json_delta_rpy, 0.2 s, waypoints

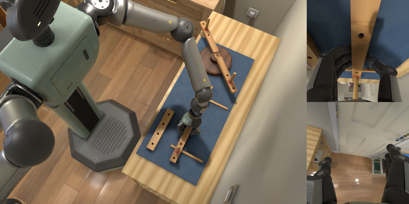R 446 -491 454, 74 -11 -67, 17 -92 34, 126, tips 0 -75 145, 23 74 147, 0 74 147, -23 74 147. L 559 155 37, 2 -29 -96, 100 5 0, 26, tips 0 24 145, 23 -20 146, 0 -20 146, -23 -20 146. Base. Camera 614 -245 1417, -19 30 -93, 86 51 -1

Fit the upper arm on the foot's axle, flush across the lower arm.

{"right": {"position": {"x": -0.1, "y": -0.1, "z": 0.0}, "rotation": {"roll": 0.0, "pitch": -0.1, "yaw": 0.0}}, "left": {"position": {"x": -0.1, "y": -0.4, "z": 45.8}, "rotation": {"roll": -0.1, "pitch": 0.3, "yaw": 0.3}, "grip": 0.09, "thumb": {"thumb_x": 0.0, "thumb_y": -29.1, "thumb_z": -13.4}, "index": {"index_x": 0.0, "index_y": 14.2, "index_z": -5.4}, "middle": {"middle_x": 0.0, "middle_y": 14.3, "middle_z": -5.4}, "ring": {"ring_x": 0.0, "ring_y": 16.5, "ring_z": -5.8}}, "base": {"forward": -0.5, "left": 0.4, "turn_left": 0.0}}
